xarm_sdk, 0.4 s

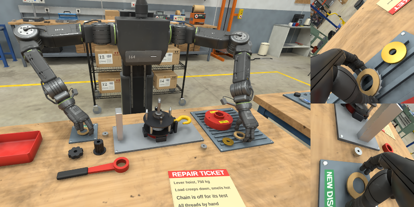R 404 -311 25, 0 0 -100, 64 76 0, 64, tips 13 1 105, 20 78 106, 6 77 105, -8 34 56, -17 33 50. L 576 343 24, 0 0 -100, -100 0 0, 49, tips 12 -2 104, 20 -63 105, 5 -63 105, -8 -35 47, -18 -35 43. Base. Camera 1068 -187 508, -84 24 -49, 25 97 4
right.set_servo_cartesian([403.5, -310.6, 25.2, 179.9, 0.0, 139.9])
right.set_gripper_position(677)
right.move_thumb(12.7, 0.6, 104.8)
right.move_index(19.7, 77.6, 105.8)
right.move_middle(5.5, 77.1, 105.5)
right.move_ring(-8.0, 34.0, 55.6)
right.move_little(-17.4, 32.7, 49.7)
left.set_servo_cartesian([575.7, 343.4, 24.4, -179.8, 0.0, -89.9])
left.set_gripper_position(516)
left.move_thumb(11.6, -1.5, 104.2)
left.move_index(20.5, -63.1, 105.0)
left.move_middle(5.0, -63.1, 104.9)
left.move_ring(-8.3, -35.4, 47.0)
left.move_little(-18.1, -34.6, 43.1)
base.move(0.0, 0.0, 0.0)

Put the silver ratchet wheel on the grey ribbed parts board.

right.set_servo_cartesian([403.7, -310.5, 25.2, 179.9, -0.1, 139.9])
right.set_gripper_position(679)
right.move_thumb(12.5, 0.4, 104.7)
right.move_index(19.6, 77.8, 105.8)
right.move_middle(5.5, 77.3, 105.5)
right.move_ring(-8.1, 34.1, 55.6)
right.move_little(-17.2, 32.6, 49.6)
left.set_servo_cartesian([575.2, 343.5, 23.7, -179.9, 0.1, -87.8])
left.set_gripper_position(523)
left.move_thumb(11.5, -0.3, 104.2)
left.move_index(20.5, -64.3, 105.0)
left.move_middle(5.1, -64.2, 104.9)
left.move_ring(-8.4, -35.1, 47.0)
left.move_little(-17.7, -34.2, 43.4)
base.move(0.1, -0.1, 0.0)
